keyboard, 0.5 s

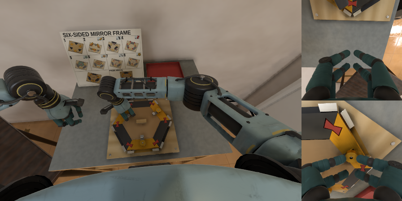R -122 549 275, 13 99 8, -55 0 83, 18, tips 18 -18 108, 19 17 108, -19 14 107, -19 -14 107. L -312 447 193, 0 100 0, 10 0 -99, 7, tips 19 12 131, 19 -11 131, -19 -12 131, -19 11 131. Base. Head -5 58. Camera 587, 0 85 53, 100 0 0

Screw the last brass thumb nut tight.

R> a1 s18 e50 x3 index 0 2 1
